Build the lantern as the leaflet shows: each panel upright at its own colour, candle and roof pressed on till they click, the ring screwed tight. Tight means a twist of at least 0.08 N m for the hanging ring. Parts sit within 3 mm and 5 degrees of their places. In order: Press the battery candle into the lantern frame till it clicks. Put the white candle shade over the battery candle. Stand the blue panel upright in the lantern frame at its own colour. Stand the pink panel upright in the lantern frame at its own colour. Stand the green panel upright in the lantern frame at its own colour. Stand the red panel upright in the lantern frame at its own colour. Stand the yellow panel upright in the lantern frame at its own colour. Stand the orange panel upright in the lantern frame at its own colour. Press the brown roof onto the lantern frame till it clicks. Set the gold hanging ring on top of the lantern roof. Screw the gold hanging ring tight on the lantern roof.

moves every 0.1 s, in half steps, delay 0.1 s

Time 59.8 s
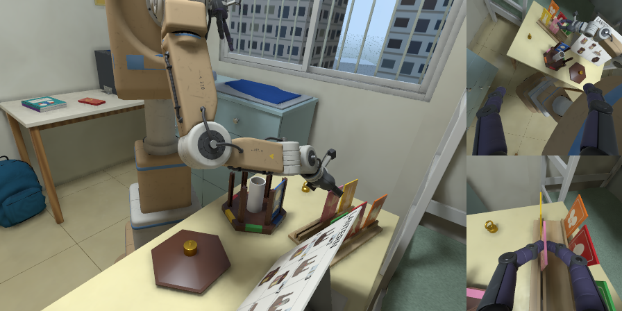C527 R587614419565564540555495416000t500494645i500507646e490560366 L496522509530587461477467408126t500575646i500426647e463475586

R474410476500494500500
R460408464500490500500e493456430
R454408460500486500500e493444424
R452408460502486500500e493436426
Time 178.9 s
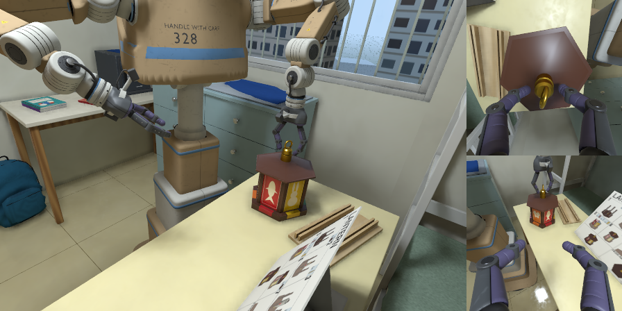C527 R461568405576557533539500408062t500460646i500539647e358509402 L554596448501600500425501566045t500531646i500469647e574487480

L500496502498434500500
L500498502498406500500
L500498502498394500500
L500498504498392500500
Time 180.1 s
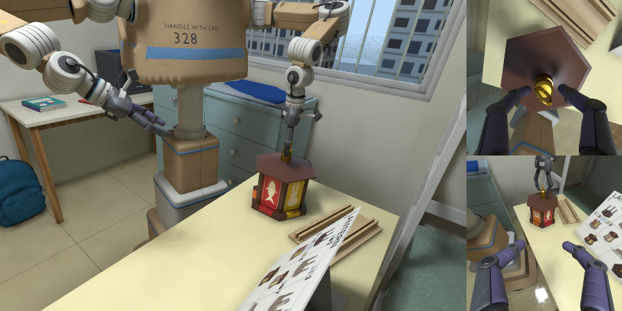C527 R461568405576557533539500408062t500460646i500539647e358509402 L553596448502600500482500402045t500531646i500469647e580498485

L500498504498390500500e500514500
L500498504498390500500
L500498502498390500500
L502498502498390502500e500516500
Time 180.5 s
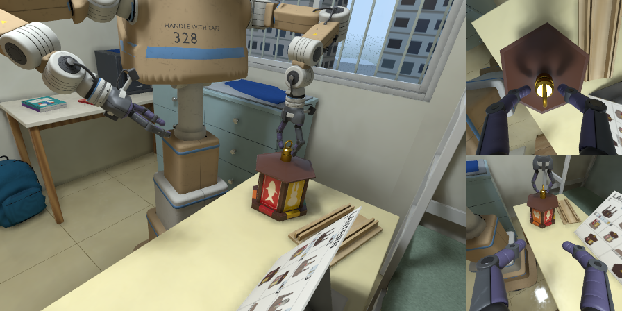C527 R461568405576557533539500408062t500460646i500539647e358508402 L553596448502600500558499418045t500531646i500469647e580501486

L502498502498390500500e498502498
L500498504498392500500
L498498504498388500500e498496498
L500498504498388502500
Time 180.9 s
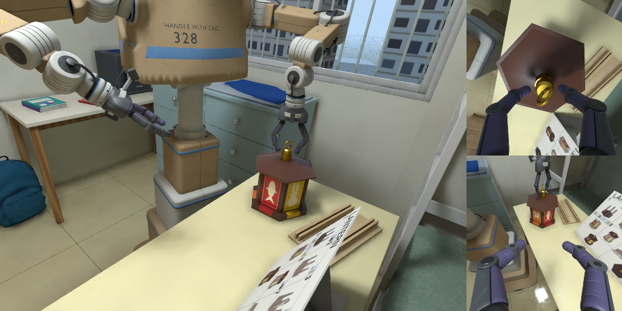C527 R461568405576557533539500408062t500460646i500539647e358508402 L553596448502600500599498484045t500531646i500469647e581503487

L500498502498390502500e500500500
L502498502498390500500e496496494
L500498502498390500500
L500496504498390500500e498496498
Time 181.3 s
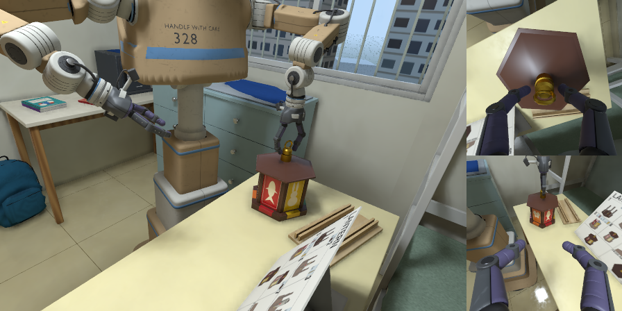C527 R461568405575557533539500408062t500460646i500539647e358509402 L554596448502600500580499559045t500531646i500469647e581503487

L500498504498390502500
L500498502498388500500e498500498
L500498504498390500500e496498494
L500496504498390500500
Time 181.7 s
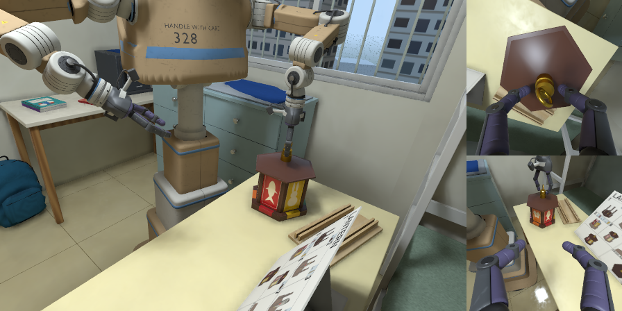C527 R461568405575557533539500408062t500460646i500539647e358509402 L553597448502600500514500599045t500531646i500469647e581503487

L500496502498390502500
L502500504498398502500e502514504
L502498504498436500500
L500498504500474500500
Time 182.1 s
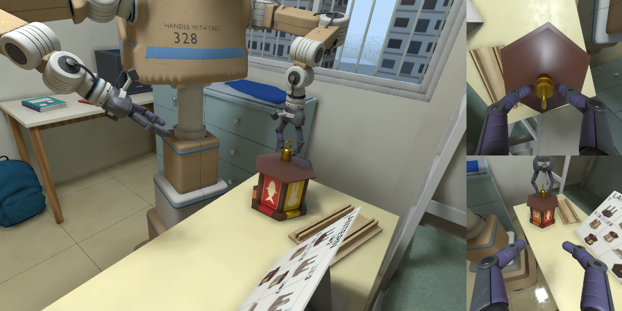C527 R461568405575557533539500408062t500460646i500539647e358509402 L554596448501600500443501582045t500531646i500469647e581505487

L500498504500496500500
hold
Lt500494500i500505500
hold
Lt500494500i500505500
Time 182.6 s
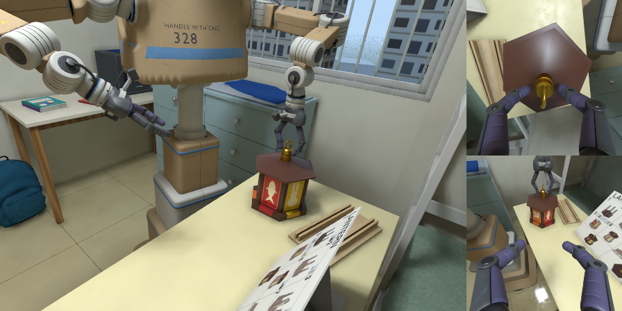C527 R461568405576557533539500408062t500460646i500539647e358509402 L554596448501600500439501579043t500530646i500470647e581505487

Lt500494500i500505500
Lt500494500i500505500
Lt500494500i500505500
Lt500499499i500505500
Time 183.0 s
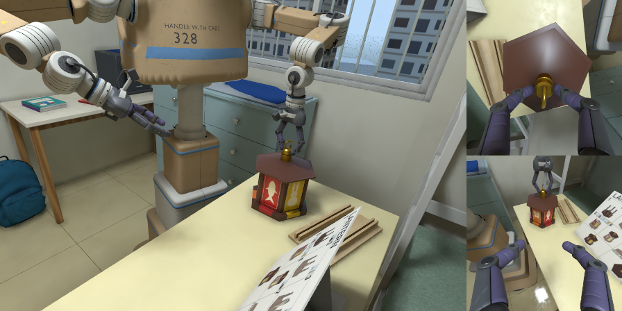C527 R461568405576557533539500408062t500460646i500539647e358509402 L554596448501600500439501579029t500522647i500477647e581505487

L500498502t500495498i500507498
Lt500490496i500513495
Lt500485495i500518493
hold
hold
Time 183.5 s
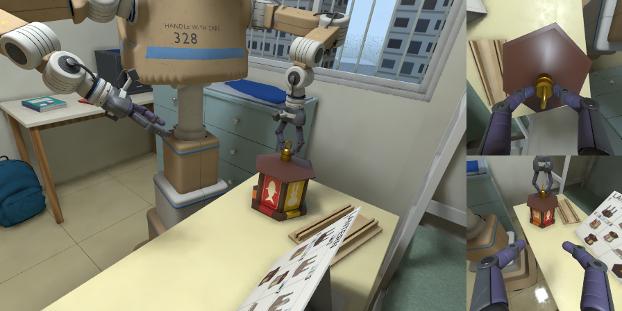C527 R461568405576557533539500408062t500460646i500539647e358509402 L554597448501600500439501579025t500521646i500479646e581505487

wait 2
L500496502500502500500
L500498502500516500500
L500498502500534500500
L500498502500566500500
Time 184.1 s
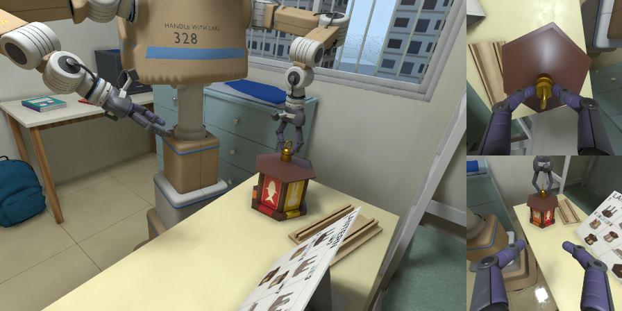C527 R461568405576557533539500408062t500460646i500539647e358509402 L553597448501600500445501584025t500521646i500479646e581505487

L500498502500594500500
L500498502502608500500
L500498502502610500500e494476492
L500498502502610500500
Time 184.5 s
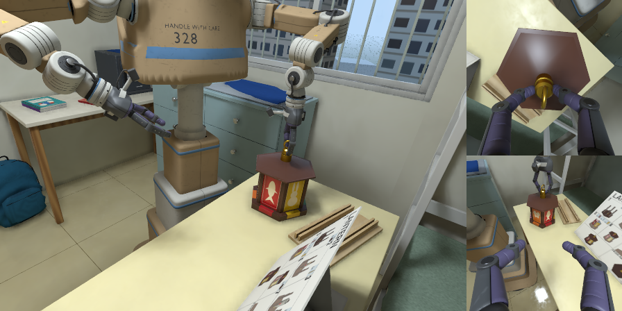C527 R461568405576557533539500408062t500460646i500539647e358508402 L554597448501600500519500598025t500521646i500479646e580501486

L500498502500610500500
L500498502500612500500
L500498502502610500500
L500498502502610500500e490474488
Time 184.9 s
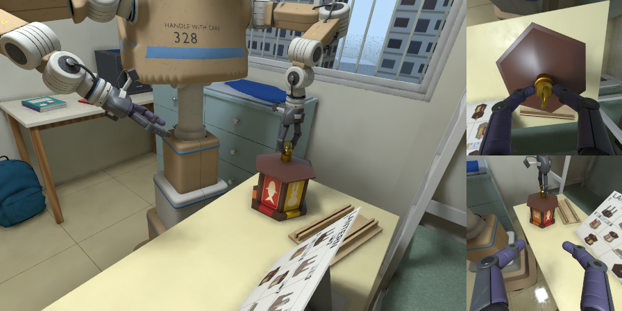C527 R461568405576557533539500408062t500460646i500539647e358508402 L554597448501600500583499556025t500521646i500479646e579498485

L500498502502612500500
L498496504502610500500
L500496504500610500500
L500498504500612500500
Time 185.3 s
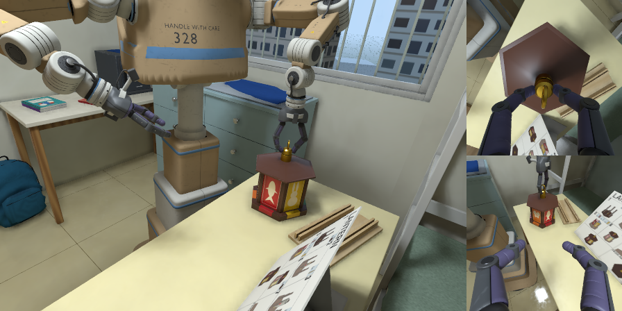C527 R461568405576557533539500408062t500460646i500539647e358509402 L554597448501600500599499490025t500521646i500479646e578494483

L500498504502610498500
L498496504502610498500e494492494
L500496504502612500500
L500498504502612500500e498502498
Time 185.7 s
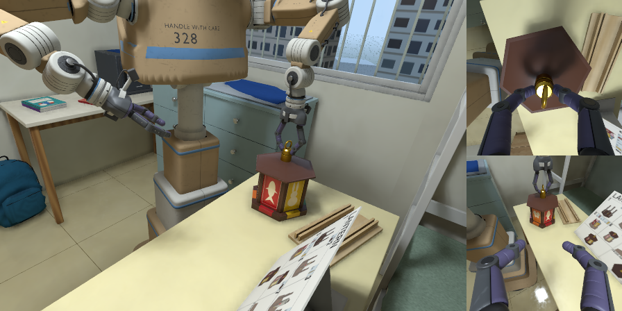C527 R461568405576557533539500408062t500460646i500539647e358508402 L554597448502600500562499422025t500521646i500479646e577491482

L500498504500610500500
L500496504500608500500e500500500
L500496504502612500500
L500498504502612500500e498506498
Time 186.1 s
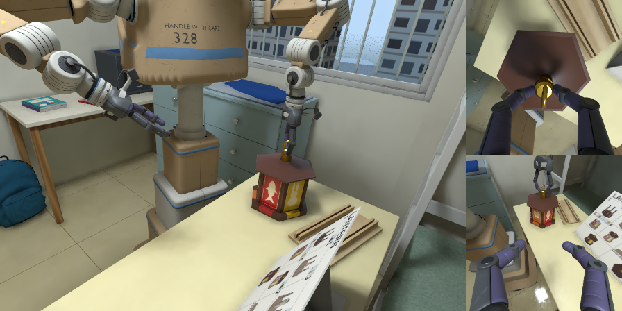C527 R461568405576557533539500408062t500460646i500539647e358508402 L554597448502600500488500401025t500521646i500479646e577491482

L500496504502610500500
L500496504502610500500e500506500
L500498504500612500500
L500496504500610500500e502508502
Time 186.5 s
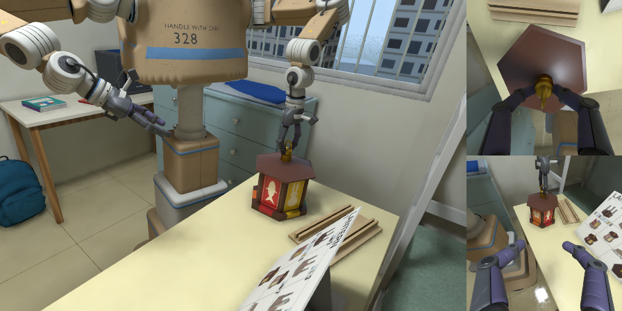C527 R461568405575557533539500408062t500460646i500539647e358509402 L553597448502600500421501439025t500520646i500479646e576491482

L500496504502610500500
L502496504502612500500
L502496504502610500500
L500496504500612500500
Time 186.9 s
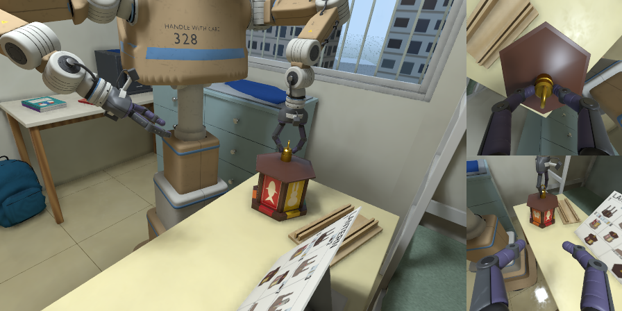C527 R461568405576557533539500408062t500460646i500539647e358509402 L553597448501600500401501514025t500520646i500479646e576490482

L502496502500604500500
L502496502500564500500
L500496502500524500500
hold
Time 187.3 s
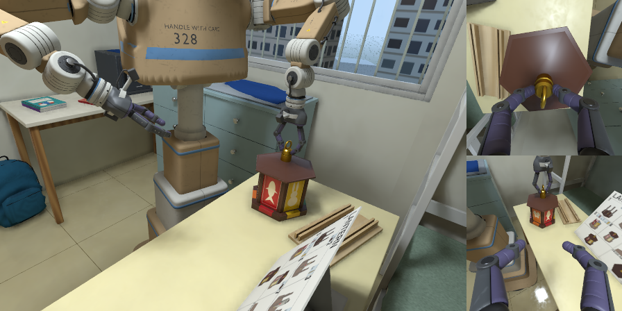C527 R461568405576557533539500408062t500460646i500539647e358509402 L553597448501600500425501567025t500520646i500479646e574487481

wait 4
L500494502
hold
hold
Lt500490497i500513496
Lt500497499i500505499
Lt500501500i500499500
Lt500503500i500497500
Lt500504500i500495500
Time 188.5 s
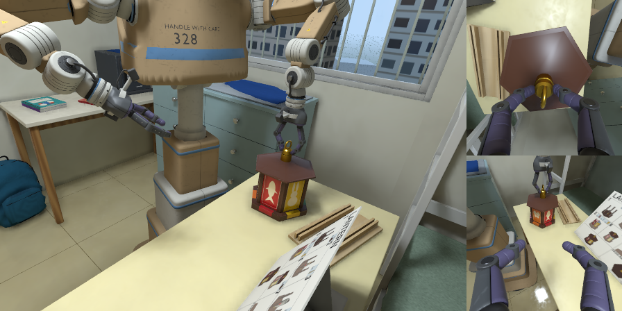C527 R461568405576557533539500408062t500460646i500539647e358509402 L553597448501600500426501567027t500522647i500478647e574487480

Lt500510499i500491499
Lt500508500i500494500
Lt500505500
hold
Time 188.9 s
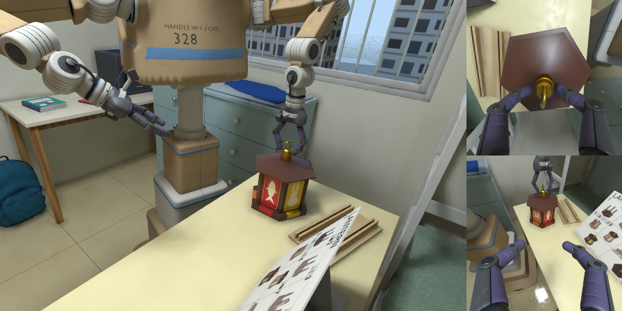C527 R461568405576557533539500408062t500460646i500539647e358509402 L553596448501600500426501567044t500530646i500470646e574486481

Lt500499500
L500498504500498500500
L500498502500486500500
L500498502500466500500
L500498504498434500500
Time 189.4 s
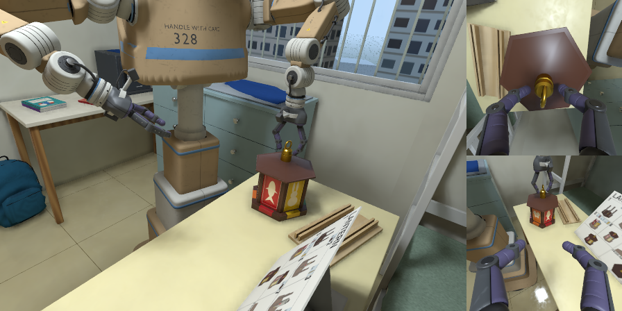C527 R461568405576557533539500408062t500460646i500539647e358509402 L553596448501600500423501564045t500531646i500470647e574487481

L502498504498406500500
L500498504498392500500
L500498502498390500500
L500498502498390500500
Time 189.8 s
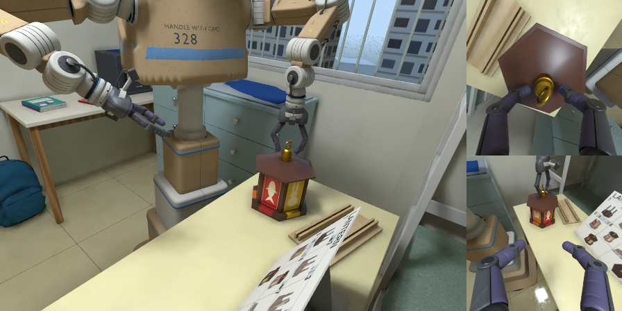C527 R461568405576557533539500408062t500460646i500539647e358509402 L553596448501600500400501509044t500531646i500470647e576490482

L500498502498390500500
L500498504498390500500e506516504
L500498504498390500500
L500498502498390500500
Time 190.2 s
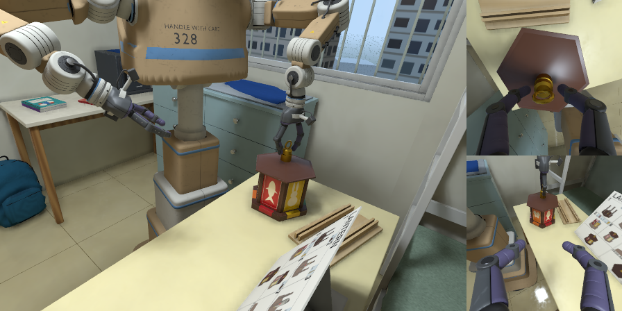C527 R461568405575557533539500408062t500460646i500539647e358509402 L553596448501600500423501436044t500531646i500470647e578494484

L500498504498390500500
L500498504498390500500
L500498504498392500500
L502498502500392500500
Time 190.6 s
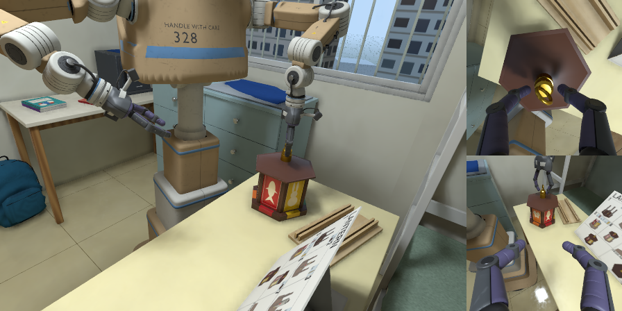C527 R461568405576557533539500408062t500460646i500539647e358508402 L553596448502600499493500400044t500531646i500470647e580499485

L502498502500390500500e500512502
L500498504498390500500
L498498504498388500500
L500498504498390500500e500502500
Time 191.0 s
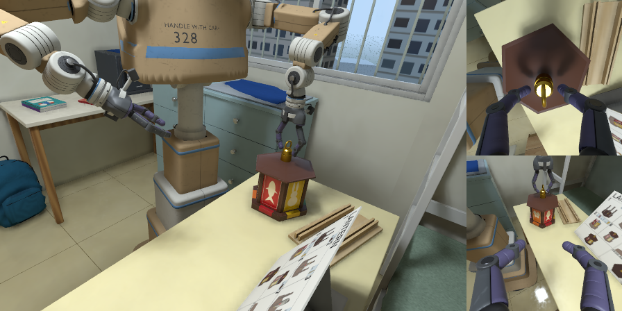C527 R461568405576557533539500408062t500460646i500539647e358508402 L554596448502600500566499425044t500531646i500470647e580502486

L502498502498390500500
L500498502498390500500e498494498
L500498502498390500500
L500498504498392500500e498498498
